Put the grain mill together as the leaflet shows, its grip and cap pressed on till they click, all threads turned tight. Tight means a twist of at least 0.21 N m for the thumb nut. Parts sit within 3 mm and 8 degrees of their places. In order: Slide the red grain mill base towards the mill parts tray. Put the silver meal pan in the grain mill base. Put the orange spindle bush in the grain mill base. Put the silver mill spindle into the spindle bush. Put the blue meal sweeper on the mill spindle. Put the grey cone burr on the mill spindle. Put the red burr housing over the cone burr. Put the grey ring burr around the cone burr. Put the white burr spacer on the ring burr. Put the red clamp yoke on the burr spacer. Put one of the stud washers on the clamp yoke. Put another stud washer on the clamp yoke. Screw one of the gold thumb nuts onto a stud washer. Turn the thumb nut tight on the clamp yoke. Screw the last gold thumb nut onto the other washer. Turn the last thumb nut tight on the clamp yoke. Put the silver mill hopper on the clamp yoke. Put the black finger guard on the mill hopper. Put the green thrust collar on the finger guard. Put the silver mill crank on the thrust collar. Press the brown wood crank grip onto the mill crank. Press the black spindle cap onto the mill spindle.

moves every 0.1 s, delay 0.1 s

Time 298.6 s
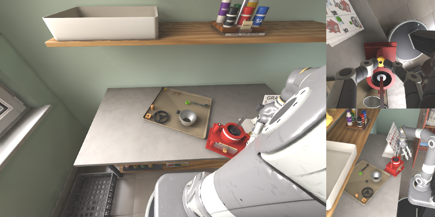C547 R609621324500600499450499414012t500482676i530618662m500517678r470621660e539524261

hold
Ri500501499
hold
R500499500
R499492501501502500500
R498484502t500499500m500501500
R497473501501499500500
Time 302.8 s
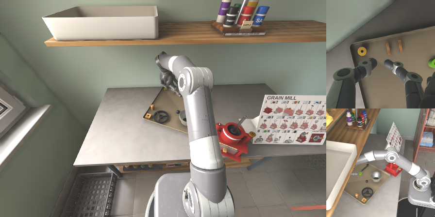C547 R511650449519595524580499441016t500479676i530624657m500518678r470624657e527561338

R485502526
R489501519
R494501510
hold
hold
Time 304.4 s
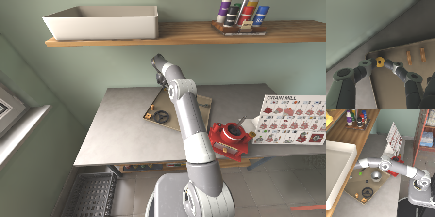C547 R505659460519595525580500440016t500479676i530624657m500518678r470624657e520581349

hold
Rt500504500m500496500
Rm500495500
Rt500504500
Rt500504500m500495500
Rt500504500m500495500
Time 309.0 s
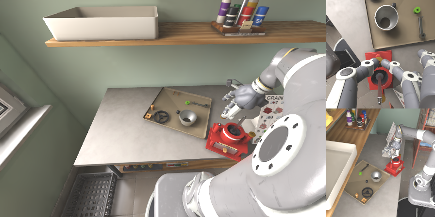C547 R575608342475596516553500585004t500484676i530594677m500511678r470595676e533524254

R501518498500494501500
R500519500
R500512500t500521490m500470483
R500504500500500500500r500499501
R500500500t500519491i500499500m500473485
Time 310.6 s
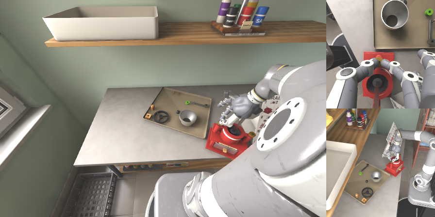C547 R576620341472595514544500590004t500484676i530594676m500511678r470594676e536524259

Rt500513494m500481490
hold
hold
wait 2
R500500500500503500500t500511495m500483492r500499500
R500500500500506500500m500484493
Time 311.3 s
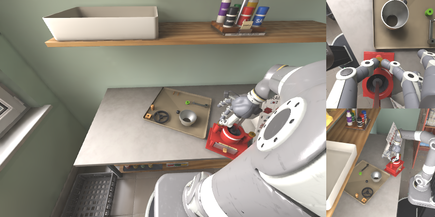C547 R576620341472595514544500590004t500484676i530594676m500511678r470595676e536524258

R500500500500509500500
R500500500500512500500
R500500499500514500500
R499500499500515500500t500512495m500482492r500501500
R499500499500514500500t500511496m500484493
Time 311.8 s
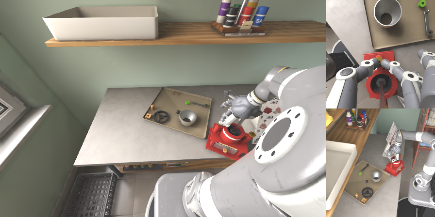C547 R576620341475595519560500580004t500484676i530594676m500511678r470594676e534524255

R499500500500513500500t500512495m500482492
R499500500500510500500t500511496m500484493r500499500
R500500500501507500500t500513494m500481490
Rt500515493m500477488
Rt500518492m500474486r500501500
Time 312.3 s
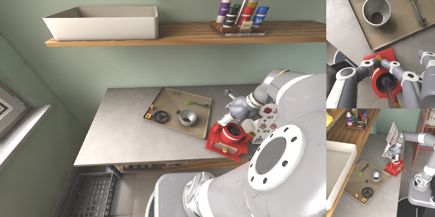C547 R576620341480595524576500565004t500484676i530594676m500511678r470594676e530525251

Rt500520491m500471484
Rt500522490m500468482
Rt500522489i500501500m500467481
R500499501t500516492i500509496m500476486r500508496
Rt500504497i500520489m500493495r500517491
R499498501500500500500t500496500i500527483m500506500r500522487
Rt500495500i500522485m500508500r500519487
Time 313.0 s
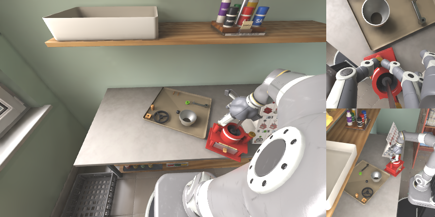C547 R576620341480595524576500565004t500484676i530602673m500511678r470602673e530525251

R500496500500497500500t500494501i500513490m500509501r500514489
R501495499500494499500t500496500m500505500r500509492
R500495500500490498500t500499500
R499495501501487497500
R500497501501485496500
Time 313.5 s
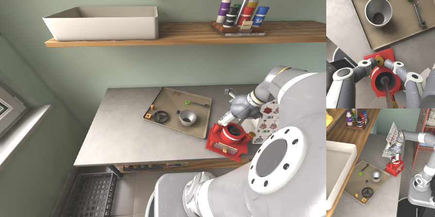C547 R576618341479595523570498571017t500479676i530624657m500519678r470623658e531525251

R500497500501483496500
R499497500501482497500
R499498501501483497500
R499499501501483496500
R499499501501482496500
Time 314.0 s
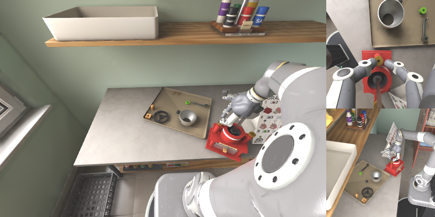C547 R575616341479596518544492590017t500479676i530624657m500519678r470624657e532525252

R498499501501482497500
R499500501501483497500
R499500500501483497500
R498500500502483497500
R498500501502483497500
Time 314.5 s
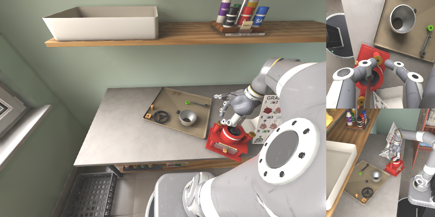C547 R575616341480597513510489599017t500479676i530624657m500519678r470624657e534524253

R498500500501483497500
R499500500501483497500
R498500501501482497500
R498500501501482498500
R498501501501483498500
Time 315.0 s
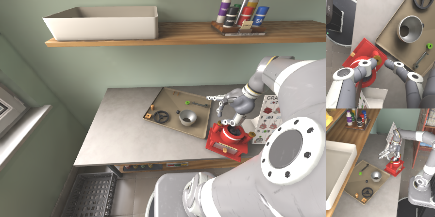C547 R574616342482598510475486596017t500479676i530624657m500519678r470624657e535524254

R498501501502483497500
R498500500502482497500
R499500500501482497500
R499501501501483498500
R498501501501483498500
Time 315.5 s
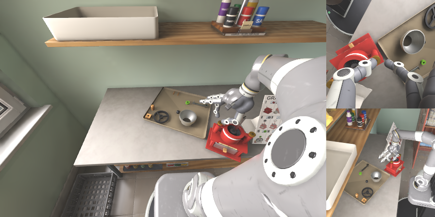C547 R573616342484599506443486581017t500479676i530624657m500519678r470624657e536524254

R498501500501483497500
R499501500501483497500
R499500500501482498500
R499500500501482498500
R499500500501483498500
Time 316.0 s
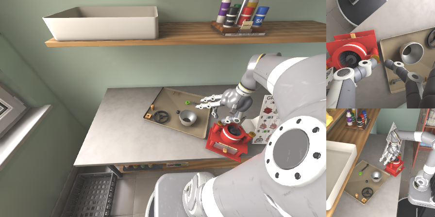C547 R572617342487599504419487557017t500479676i530624657m500519678r470624657e536524254

R500500500501483498500
R500500500501482497500
R501500499501482497500
R501500499501483498500
R502500499501483498500
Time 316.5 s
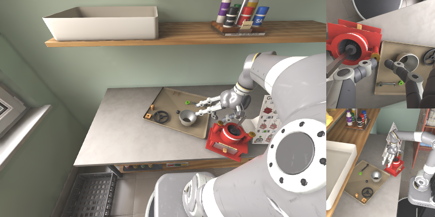C547 R572617342491600502404491525017t500479676i530624657m500519678r470624657e537524254

R502500499500483497500
R502500499500483497500
R503501500500482498500
R503502499500482498500
R503502499500483497500
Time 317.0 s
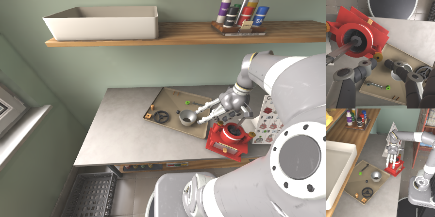C547 R573617341495600500401495491017t500479676i530624657m500519678r470624657e537524254

R502502499500485498500
R501503500500486498500
R501503500500489498500
R500502499500493499500
R500501499500496500500
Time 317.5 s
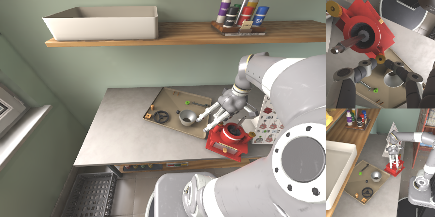C547 R574619341499600499407499463017t500479676i530624657m500519678r470624657e537524253

hold
hold
R500502500501501499500
R501504500t500504500m500497500
R501504500t500505500m500496500
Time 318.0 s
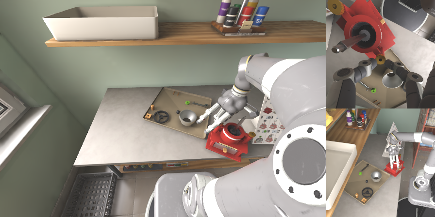C547 R574619341500600500408500460017t500479676i530625657m500519678r470624657e537524253

R501502501500504500500
R501501500500522500500t500505500m500496500
R501501500500540500500t500505500m500496500
R500501501500548500500t500505500m500496500
R500502501500550500500t500505500m500501500
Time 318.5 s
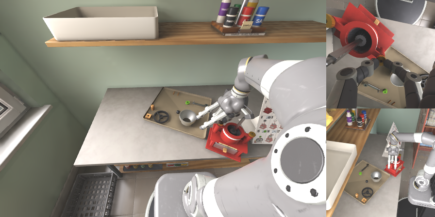C547 R575620341500600500400500492008t500485676i530625657m500516678r470624657e537524253

R500502501500550500500t500505500m500501500
R500502501501550500500t500507497i500499501m500488496r500498502
R500502500501549500500t500514493i500495504m500475489r500496504
R499502500500549500500t500521488i500491507m500464481r500493506e494500503
R499502500500550500500i500492507r500492506
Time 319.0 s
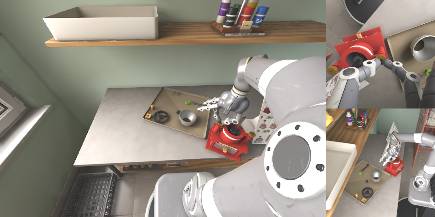C547 R575620341501600501436500576005t500488676i530623658m500516678r470623658e535524254

R499502500500550501500i500492506r500492506
R499502500501549501500i500492506r500492506
R499502501501549500500i500492505r500492505
R499502501500549500500i500492505r500492505
R499502501500550501500i500492505r500492505
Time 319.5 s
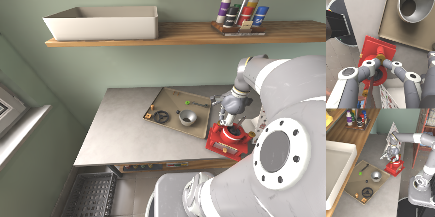C547 R575620341501600500525500597005t500488676i530610668m500515678r470611667e533524255

R499502501501550500500i500492505r500492505
R499502502501547500500m500466482r500493504
R499501502501530500500t500516492i500502499m500473487r500501499
R499499502501509500500t500504497i500513492m500488495r500514491
R499498503500484500500t500495499i500518488m500500499r500520487
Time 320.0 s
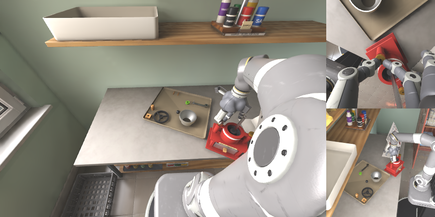C547 R575620340500600500588500547005t500487676i530601674m500515678r470601673e532524256

R499497503500463500500t500493500i500514490m500502500r500518487
R499497502500453500500t500493500m500503500r500511492
R500498499500451500500t500496501i500505495m500503501r500506495
R500500500500451500500i500505496
R500501500500451500500i500508493
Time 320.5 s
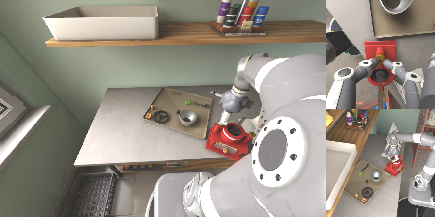C547 R575619341500600500542500591013t500481676i530618663m500517678r470624657e533524255

R500500500500451500500
R500500500500451500500i500505496
R500500500500451500500
R500500500500451500500
R500500500500451499500
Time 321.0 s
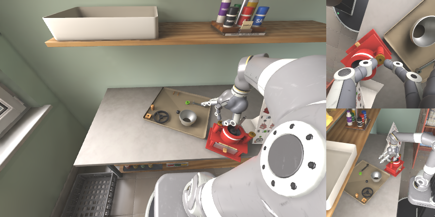C547 R575619341500600500450500587014t500480676i530625657m500517678r470625657e535524254

R500500500500452499500
R500500500499452500500
R501500500499451500500
R501501500500451500500e500500501
R499503500500452500500t500502500m500498500
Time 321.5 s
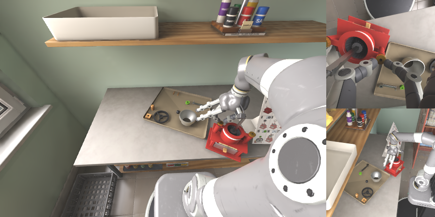C547 R575619341500600500400500510013t500481676i530625657m500517678r470625657e536524253

R499503500500466500500t500505500m500495500
R501503500t500505500m500495500
R501502500500513500500t500505500m500494500
R502502500500536500500t500505500m500494500
R502502500500548500500t500505500m500493499
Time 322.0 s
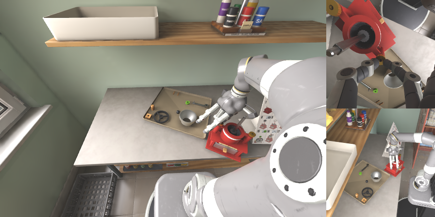C547 R575620341500600500405500469007t500485676i530625657m500516679r470625657e537524254

R501503500500550499500t500505500m500492499
R502503500500550499500t500501500m500492499
R501503500500551500500t500502499m500496498
R501503500500551500500t500511495i500497503m500483492r500496503
R502503500500550500500t500519491i500493506m500471485r500493506
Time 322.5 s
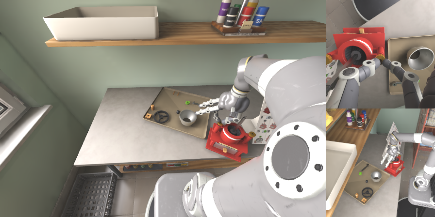C547 R575620341500600501418500558004t500487677i530625657m500514680r470625657e535524254

R501503500500550500500t500524487i500493506m500463479r500493506
R501503500500551500500i500492506r500492506
R500503500500551500500i500492506r500492506
R500503500500550500500i500492506r500492506
R500503500500550500500i500492505r500492505
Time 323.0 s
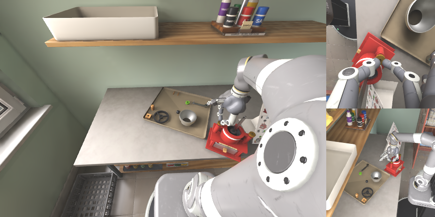C547 R575620341501600500500500600004t500487677i530615665m500514679r470615665e534524255

R500503500501550500500i500492505r500492505
R499503500501550500500i500492505r500492505
R499503501500550501500i500492505r500492505
R499502501500537501500t500521489i500497502m500467482r500497502
R499501501500517500500t500510494i500509494m500482491r500509494
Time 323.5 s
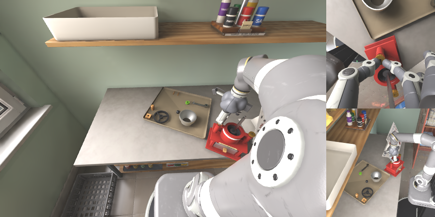C547 R575620341500600500581500558004t500487676i530603673m500514679r470603673e533524256

R499499502500492500500t500497499i500519487m500498498r500516490
R500498502500468500500t500494499m500503499r500516489
R499497502501456500500t500493500i500513490r500514489
R499498500500452500500i500508493m500504500r500506495
R500500499500451500500t500498500m500502500r500509492
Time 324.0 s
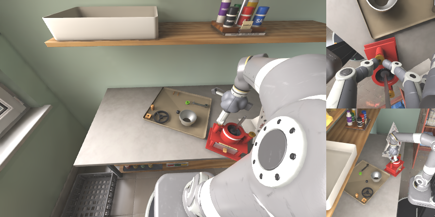C547 R575619341501600500563499578010t500483676i530620661m500516678r470617664e533524255

R500500500500451500500r500505496
R500500500499451500500i500501499r500504496
R500500500499451500500
R500500500500451500500e499500500
R500500500500451500500r500501499
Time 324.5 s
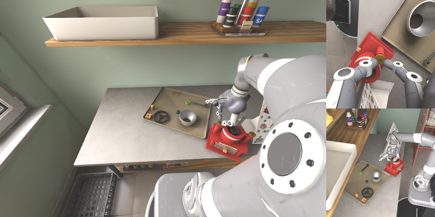C547 R575619341500600500473500596014t500481676i530625657m500517678r470624658e535524254

R500500500500452499500
R500500500500451500500
R501500499500451500500
R501500500500452499500
R500501500499451500500
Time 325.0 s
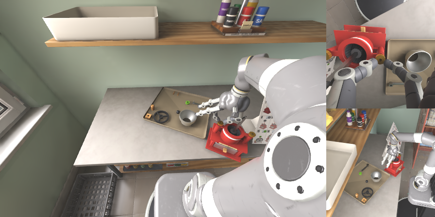C547 R575619341500600501406500533013t500481676i530625657m500517678r470625657e536524253

R500503500499451500500
R500504501500461500500t500504500m500495500
R500503500500481500500
Rt500504500m500501500
Rt500504500m500501500
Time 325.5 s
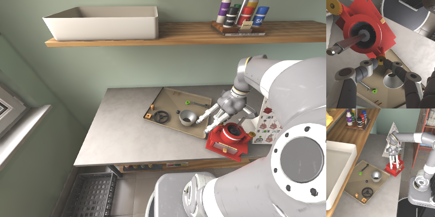C547 R575620341500600500408500461010t500483676i530625657m500516678r470625657e537524253

Rt500504500
Rt500504500
Rt500504500
R501502500500510500500t500502500
R500502500500530500500t500506497i500497503m500488496r500497503
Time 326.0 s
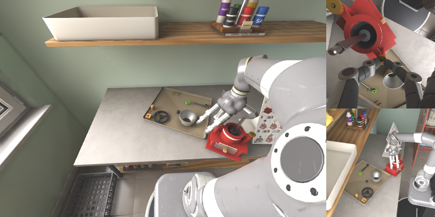C547 R575620341500600500407500463006t500488676i530625657m500518678r470625657e537524253

R500502500500545500500t500513493i500493506m500476489r500493506
R500502500500550500500t500520489i500493506m500466482r500493506
R500502500500550500500i500492506r500492506
R500501500500550500500i500492506m500467483r500492506
R500501500500550500500i500492506r500492506
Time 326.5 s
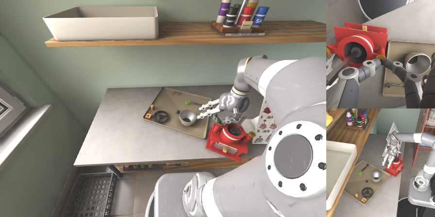C547 R575620341501600500410500544005t500489675i530617664m500516678r470617664e536524254

R500502500501551500500i500492505r500492505
R500502501501550500500i500492505r500492505
R500502501500550500500i500492505r500492505
R500502501500550501500i500492505r500492505
R500502501501550500500i500492504r500492505
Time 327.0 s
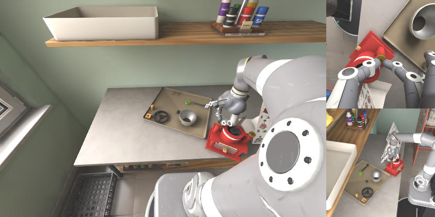C547 R575620341501600499485501599005t500488675i530605672m500516678r470605671e535524255

R500502501501550500500
R500502502501550500500
R500502502501550500500i500496502r500499500
R500502502501550500500
R500501502501542500500t500520490i500499500m500470484r500502498
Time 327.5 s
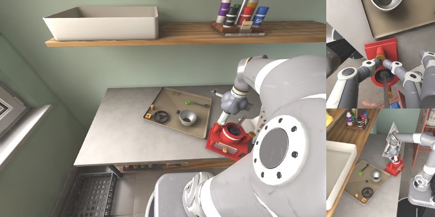C547 R575621341500600500572500569004t500488675i530597676m500515678r470598675e533524256

R500500502501523499500t500511494i500510494m500479490r500511494
R500499502501499499500t500499499i500521487m500494498r500522486
R500497503501474500500t500493500i500522487m500501500r500523484
R500496502500459500500t500493501i500516489m500503501r500515489
R500498500500453499500t500493501i500511491r500509493e499500500
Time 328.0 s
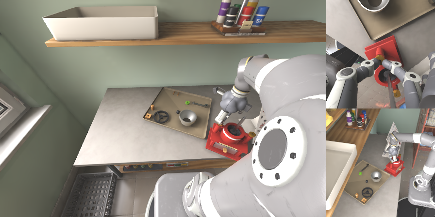C547 R575620341500600500573500568006t500484675i530617664m500514677r470619662e533524255

R500500500500451500500t500497501i500506495
R500500500500451500500t500499500m500501500
R500500500500451500500
R500500500500451500500i500504496
R500500500499451500500r500502498
